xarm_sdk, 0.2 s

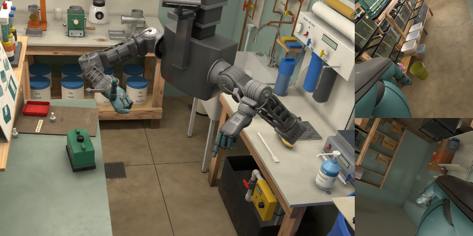R 591 159 607, 35 56 75, 10 77 -63, 72, tips 15 -12 123, 15 105 124, 6 44 74, -10 40 66. L 407 498 503, 0 0 -100, -100 0 0, 72, tips 15 12 123, 16 -105 124, 6 -44 74, -10 -40 66. Base. Camera 1422 1078 1342, -66 -52 -54, -68 73 12
right.set_servo_cartesian([590.6, 158.7, 607.4, -40.0, 12.3, -17.8])
right.set_gripper_position(636)
right.move_thumb(15.1, -12.3, 123.0)
right.move_index(15.5, 105.5, 123.8)
right.move_middle(5.9, 43.7, 74.2)
right.move_ring(-10.1, 40.1, 66.0)
left.set_servo_cartesian([407.5, 498.4, 503.0, -180.0, 0.0, -90.0])
left.set_gripper_position(637)
left.move_thumb(15.1, 12.3, 123.0)
left.move_index(15.5, -105.5, 123.8)
left.move_middle(6.1, -43.7, 74.1)
left.move_ring(-9.8, -40.3, 66.3)
base.move(0.0, 0.0, 0.0)

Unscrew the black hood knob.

right.set_servo_cartesian([628.6, 86.6, 607.8, -20.0, 42.0, -12.4])
right.set_gripper_position(635)
right.move_thumb(14.9, -12.0, 123.1)
right.move_index(15.7, 105.6, 124.2)
right.move_middle(5.9, 43.7, 74.1)
right.move_ring(-10.2, 39.7, 66.2)
left.set_servo_cartesian([407.1, 498.3, 503.0, -180.0, 0.0, -90.0])
left.move_thumb(15.0, 11.9, 123.1)
left.move_index(15.7, -105.6, 124.2)
left.move_middle(6.1, -43.7, 74.0)
left.move_ring(-9.7, -40.4, 66.6)
base.move(0.0, -0.1, 0.0)
